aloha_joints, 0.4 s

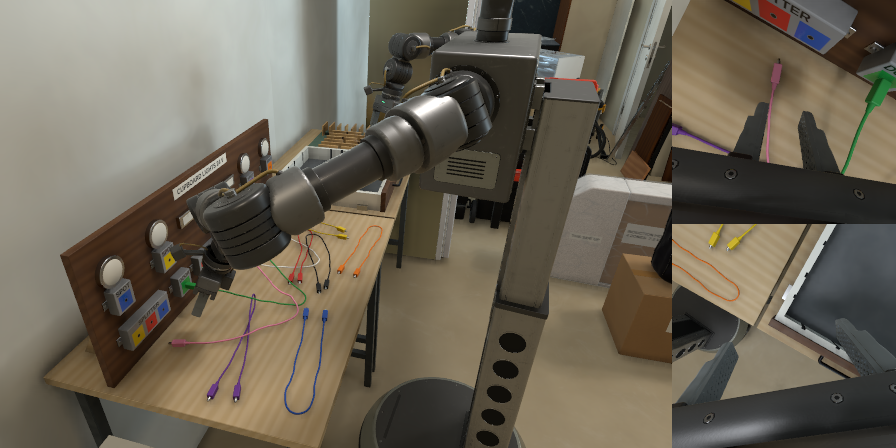R joints 89 78 -88 128 -77 0 90, 399 -412 1102, 17 19 -97, 77 -64 1, 101. L joints 63 53 -86 97 -60 -40 148, 551 406 928, 39 16 -91, 39 -92 0, 32. Torso joints 888. Base. Camera -36 1006 1572, 34 -80 -49, -92 -39 0
[1.100, 0.917, -1.505, 1.696, -1.046, -0.699, 2.576, 0.29, 1.555, 1.365, -1.530, 2.236, -1.336, 0.008, 1.571, 0.91, 0.888, 0.000, 0.000, 0.000]

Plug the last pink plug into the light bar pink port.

[1.051, 0.898, -1.507, 1.530, -0.899, -0.649, 2.416, 0.29, 1.556, 1.366, -1.530, 2.239, -1.337, 0.007, 1.573, 0.91, 0.888, 0.000, 0.000, 0.000]
